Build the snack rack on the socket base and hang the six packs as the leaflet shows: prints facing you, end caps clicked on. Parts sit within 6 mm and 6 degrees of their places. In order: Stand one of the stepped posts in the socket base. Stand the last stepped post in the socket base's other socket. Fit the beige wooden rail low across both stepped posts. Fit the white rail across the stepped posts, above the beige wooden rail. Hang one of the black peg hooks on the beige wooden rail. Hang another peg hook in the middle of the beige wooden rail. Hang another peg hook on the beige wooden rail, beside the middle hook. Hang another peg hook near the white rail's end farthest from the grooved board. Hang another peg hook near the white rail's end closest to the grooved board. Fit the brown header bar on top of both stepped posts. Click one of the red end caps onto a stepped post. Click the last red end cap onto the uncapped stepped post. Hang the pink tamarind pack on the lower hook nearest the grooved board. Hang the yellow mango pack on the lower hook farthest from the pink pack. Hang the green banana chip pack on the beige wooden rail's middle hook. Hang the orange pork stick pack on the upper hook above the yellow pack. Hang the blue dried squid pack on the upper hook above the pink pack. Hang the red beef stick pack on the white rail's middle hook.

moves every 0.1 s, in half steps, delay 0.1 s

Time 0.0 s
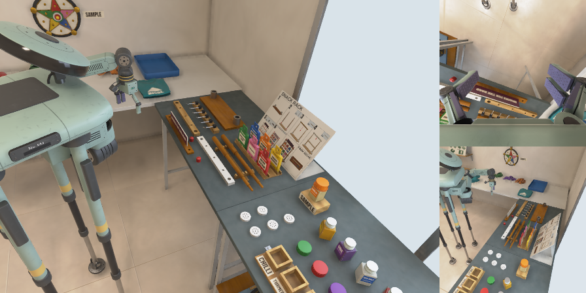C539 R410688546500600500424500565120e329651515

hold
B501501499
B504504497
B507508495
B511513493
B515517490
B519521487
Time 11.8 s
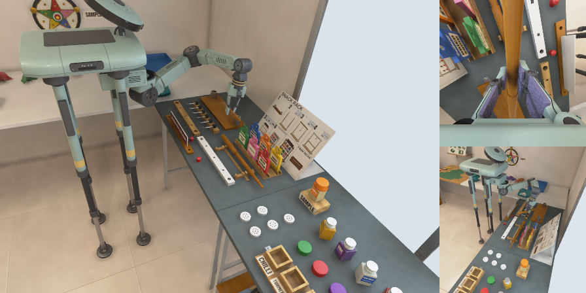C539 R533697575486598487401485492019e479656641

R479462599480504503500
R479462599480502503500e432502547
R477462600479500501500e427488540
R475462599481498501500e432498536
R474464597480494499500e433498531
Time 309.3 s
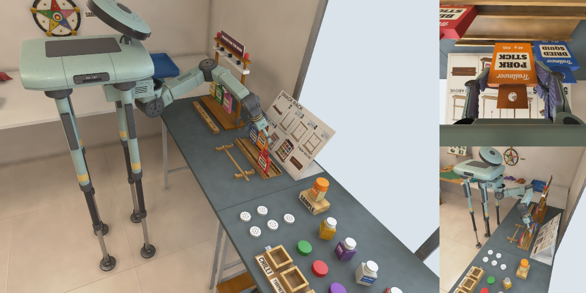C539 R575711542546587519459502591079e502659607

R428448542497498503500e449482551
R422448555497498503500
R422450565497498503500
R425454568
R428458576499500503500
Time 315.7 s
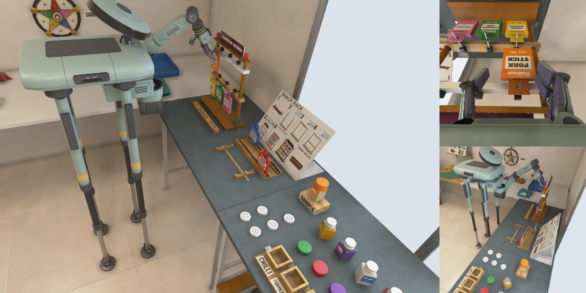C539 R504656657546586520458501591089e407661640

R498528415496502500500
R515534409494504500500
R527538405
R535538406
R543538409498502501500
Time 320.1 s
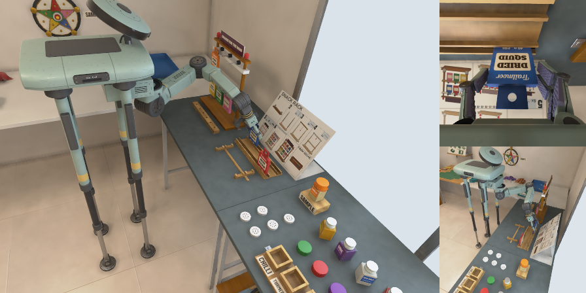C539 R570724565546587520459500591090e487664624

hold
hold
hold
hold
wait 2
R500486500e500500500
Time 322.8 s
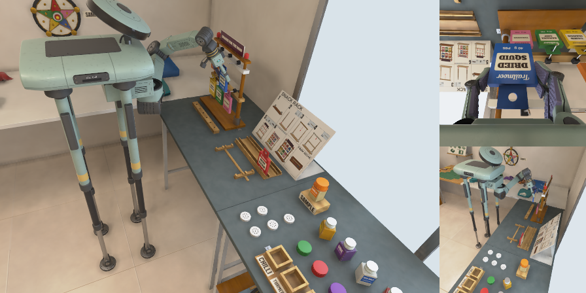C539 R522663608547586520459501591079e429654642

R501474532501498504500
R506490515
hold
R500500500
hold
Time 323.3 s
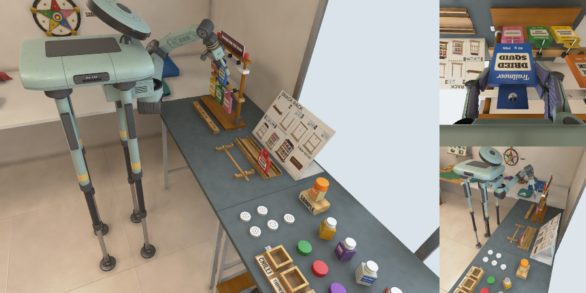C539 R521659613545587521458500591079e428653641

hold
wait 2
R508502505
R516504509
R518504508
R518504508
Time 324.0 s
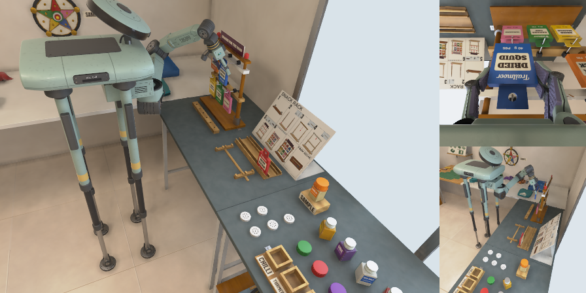C539 R522659614545587521458500591079e429653641

R516506509501498497500
R515508507
R518508508
R521506509
R521504509
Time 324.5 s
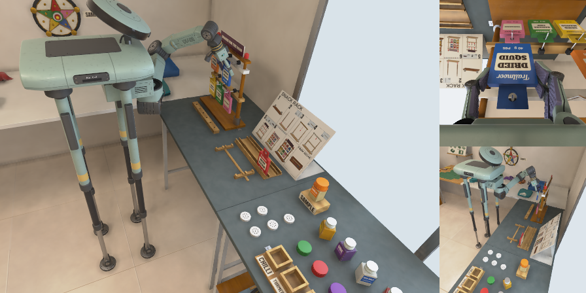C539 R528661616546586522457500590079e431653642

R521502509
R516504509
R510508505
R505506502
hold
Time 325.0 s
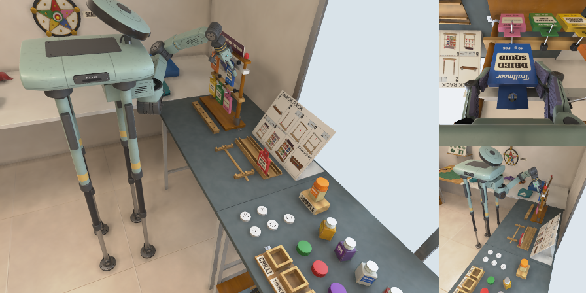C539 R532662619546586522457500590079e434654642

hold
hold
R500500500498502501510
R500500500498502501506
R500500500500500500500
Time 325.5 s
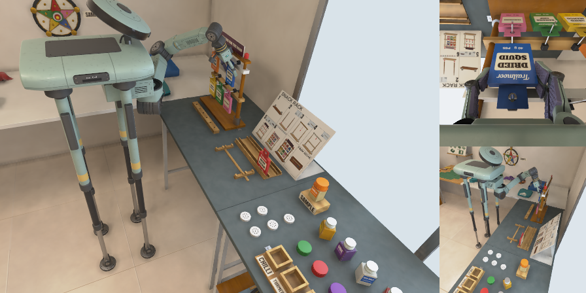C539 R532663619546586521458500591082e434654642

hold
hold
hold
R492488496
R485472493
R479460489
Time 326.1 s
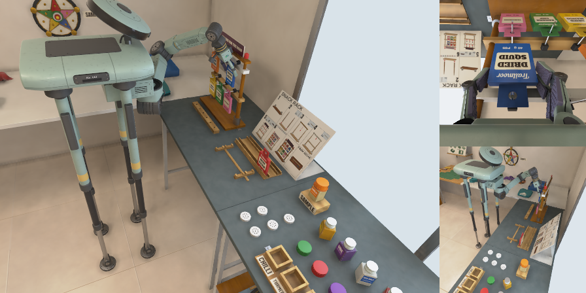C539 R532662618546586521458500591085e434654642

R476460488
R475476477
R475494467500500500505
R478516446
R484530429497500499500
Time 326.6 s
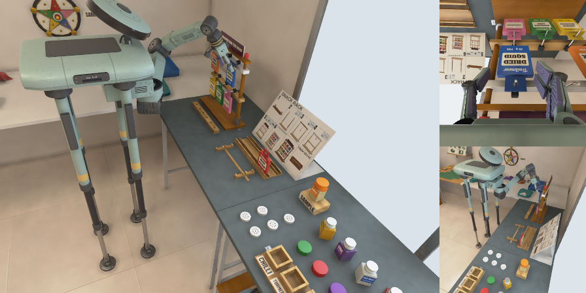C539 R526655613546586521458500591086e432650640

R498540413497500497500
R508546405497500497500
R519548401497500497500
R530548402497500497500
R537544403497500497500e585490481
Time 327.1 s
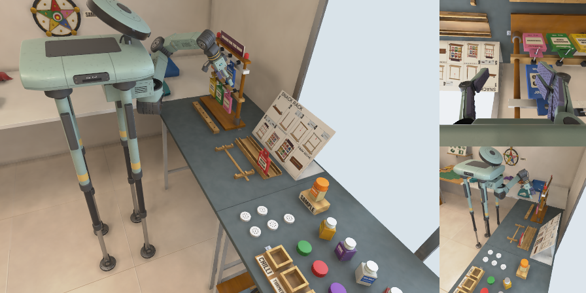C539 R526665590548585520457503590090e437647638

R541544404497502497500e603502479
R545544404e612508473
R546542406e613508465
R549542407e605504455
R551542408499500498500e608514447
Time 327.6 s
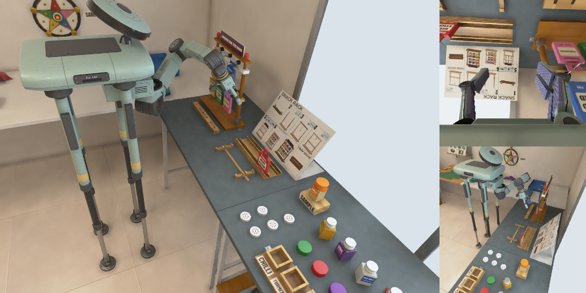C539 R535676567550585519458504590090e464645631

R549540409e602516443
R551542408
R554544410500502500500e581506430
R553544412e587534429
R550548411501502502500e585542424
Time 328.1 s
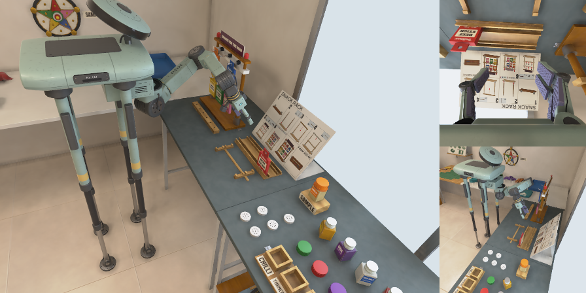C539 R550689540550585519458504590090e490647613

R550552411
R550554411501502502500
R547556414501502502500
R541556425501502504500
R536554437
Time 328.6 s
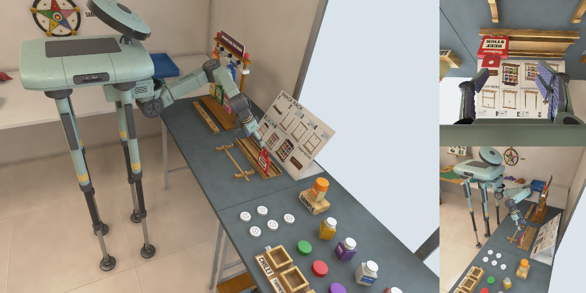C539 R563702517548586520458502591090e508655591

R529544457501502502500
R518532479501502502500
R511516494
hold
hold
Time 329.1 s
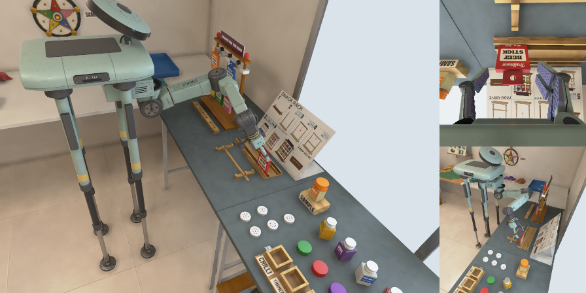C539 R569712507546587521459500591090e514659580

hold
R500500500
hold
hold
R506514504
R514526508
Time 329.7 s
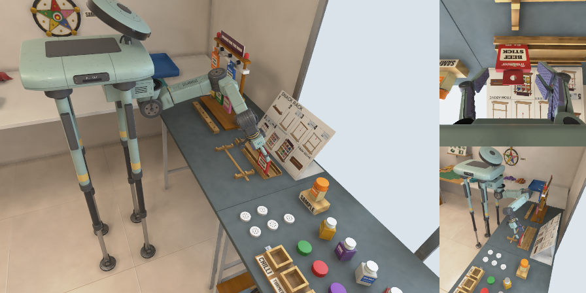C539 R569713507546586520459500591090e514659581

R518534508
R518534508
R516532509e505522507
R515528507e505524507
R513522506
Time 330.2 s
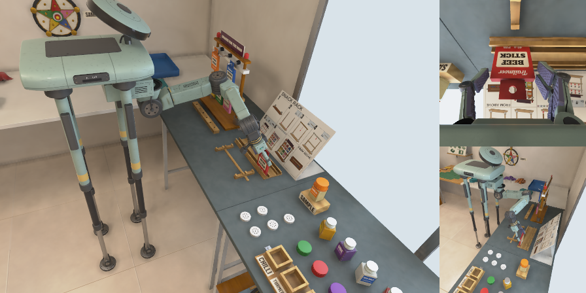C539 R574721509546587520459500591090e515664582

R508518504
R505510502
hold
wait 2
R500500500500500500484
hold
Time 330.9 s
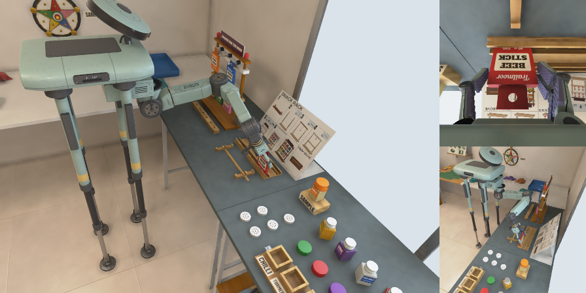C539 R575724510546587520459500591090e516667582

hold
hold
hold
hold
hold
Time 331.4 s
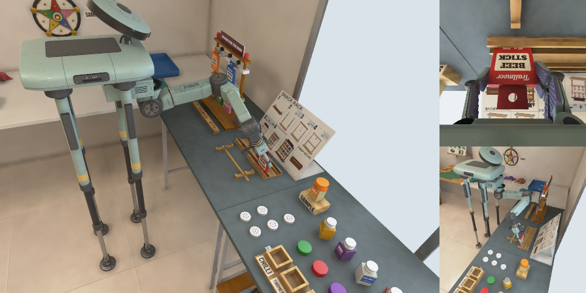C539 R575724510546587520459500591079e516667582

hold
R500488500
R500474500
R500462500
R497458503
R493456515
R486454531
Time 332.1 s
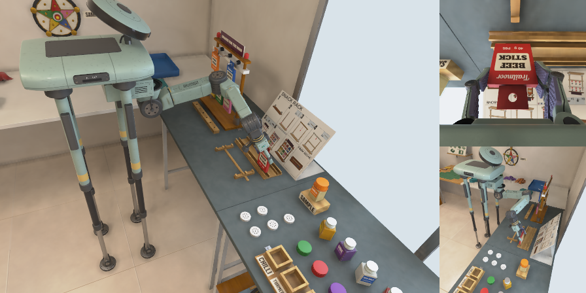C539 R575718510546587520459500591079e515663582

R475452552
R464450571
R457452580
R452454584e451482580
R450458585
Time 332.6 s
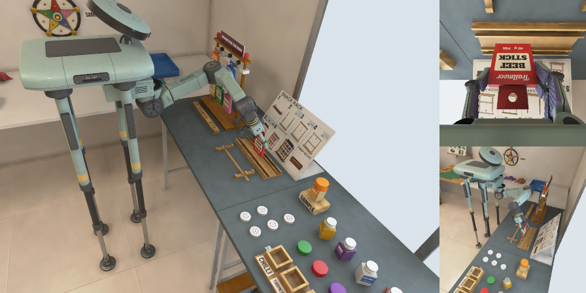C539 R568705525546586520460500591079e506656597

R451462586
R451462586501498502500
R447460588
R448462585498498501500
R447462588e423508569
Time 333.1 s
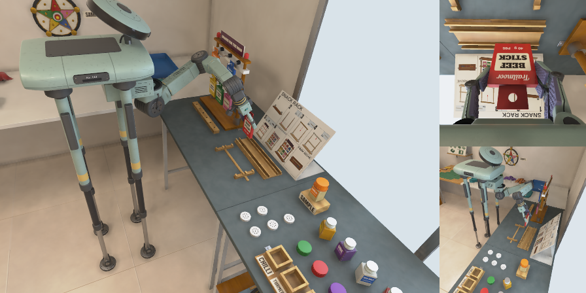C539 R554694547546586520459501591079e490652617

R447462586e423514563
R447462586500498500500
R447464586
R447464588498498501500
R445462589e399510544
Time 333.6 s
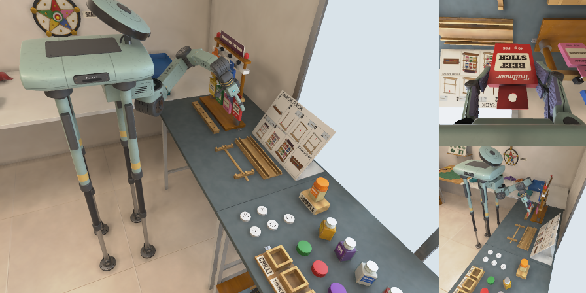C539 R540684570547586519458502591079e468655634

R445462589498498501500e391500534
R447462588e393502527
R447464588e387498518
R449464587498498501500e395502511
R450462589e407514509
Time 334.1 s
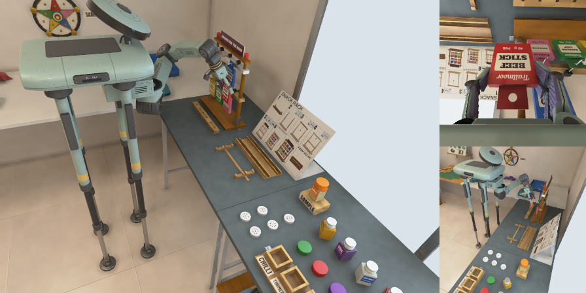C539 R527675591547586518458504591079e440657642

R451464593e406508501
R455466591e415504495
R458464593e419498489
R463466590502500499500e431494485
R475470588504500500500e453494488
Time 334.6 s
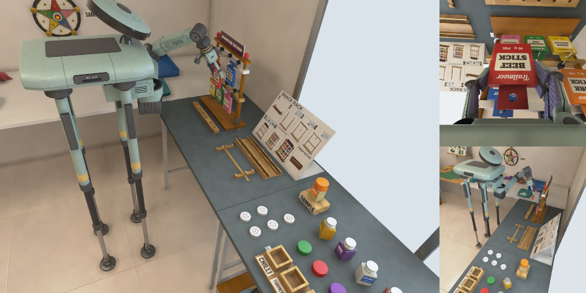C539 R514665615547587518457505590079e416659642

R485476576505500502500
R500486558
R508494538505500502500
R508498516
hold
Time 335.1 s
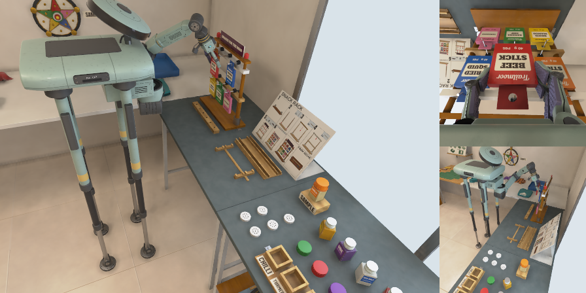C539 R510659636545587520458501591079e411658641

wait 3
R500500500
hold
hold
R506504504500498500500
R514506508499498498500
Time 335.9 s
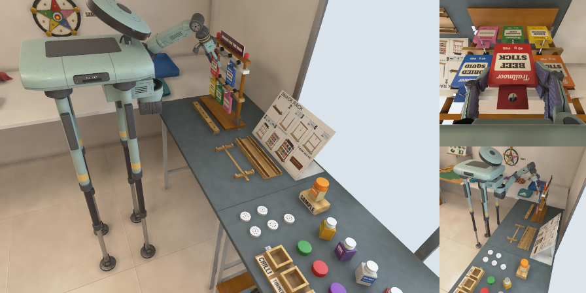C539 R511659636545587521458500591079e411658641

R516506509
R516504509
R518506508502500499500
R517508506
R515506507
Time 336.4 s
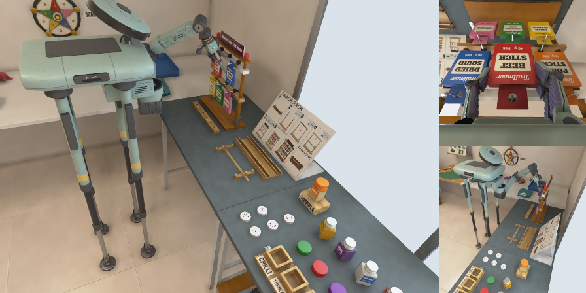C539 R515661638546586521457500590079e414658641

R514504508
R510502505
hold
hold
hold
R500494500
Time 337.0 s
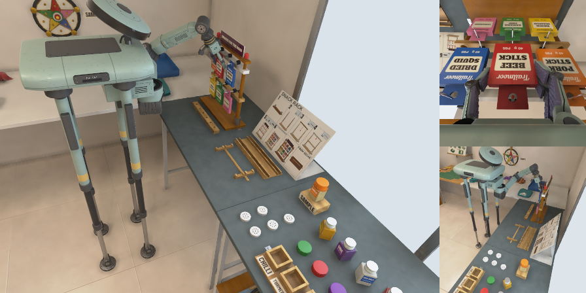C539 R518662640546586522457500590079e416658642

R503488501
R503484501
R503486501
R505486502
R505488502
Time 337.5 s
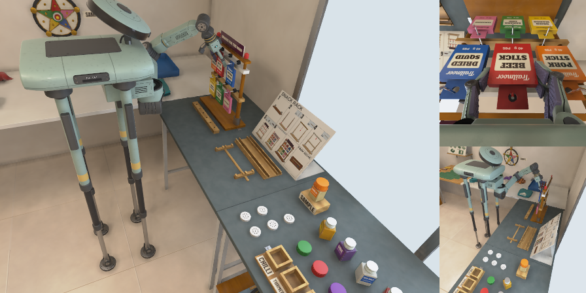C539 R518659640546586522457500590079e417657641

R503492501
hold
R497504499
R495510498
R492514496
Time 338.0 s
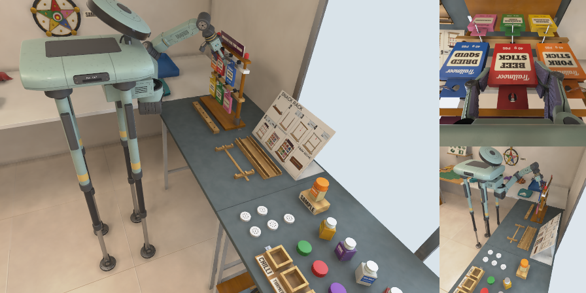C539 R519658640546586522457500590079e418656641

R495514498
R500512500
R505510502
R513508506
R516506509
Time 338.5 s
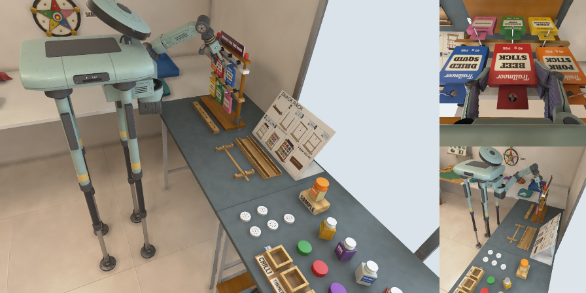C539 R518661640546586522457500590079e416658642

R515506507
R510508503
R504506500
hold
hold
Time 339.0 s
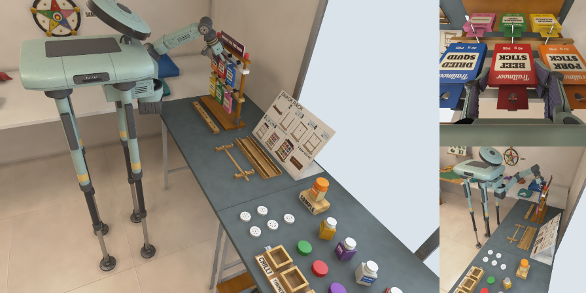C539 R521663641546586522457500590079e418658642

R500500500500500500510
R500500500500500500506
hold
hold
hold
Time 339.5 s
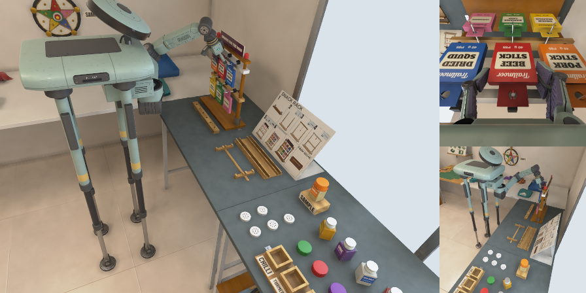C539 R522663641546586522457500590085e418659642

hold
R492488496
R487474494
R481464490
R476460488498500501525
R467462487
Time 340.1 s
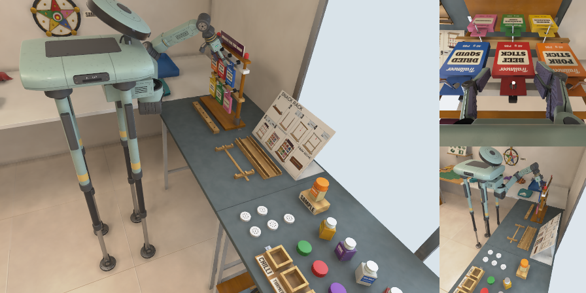C539 R519658640546586522457500590085e417656641

R457468482
R438476472
R423480465501502502500
R410484459501502502500e434504484
R410488459e415492467
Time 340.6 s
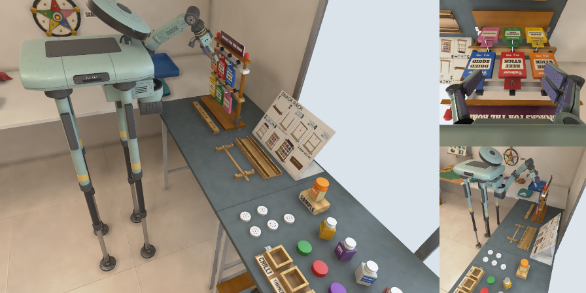C539 R503650633546586521458500591110e409654639

R415492461e418492464
R429494464
R447496473
R466498483e468498482
R482500492e475494484
